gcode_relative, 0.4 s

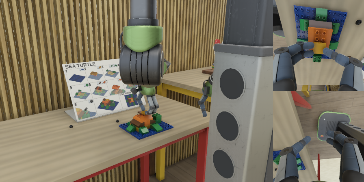R 241 -161 77, -1 0 -100, -98 -18 1, 42, tips 0 -30 145, 12 30 147, -12 29 146. L 400 65 72, 2 2 -100, 98 21 3, 21, tips 0 19 128, 12 -19 131, -12 -19 131. Base. Camera -451 475 438, 88 -38 -27, -40 -92 -1

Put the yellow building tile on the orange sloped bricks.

T1 G91 G1 X0.0 Y0.0 Z0.0 A0.0 B0.0 C0.0 S42.8
T2 G91 G1 X-1.9 Y0.9 Z-5.8 A0.1 B0.5 C0.0 S6.2
T2 M100 (thumb) 0.0 -5.5 -3.4
T2 M100 (index) 0.0 5.9 -1.6
T2 M100 (middle) 0.0 5.5 -2.1
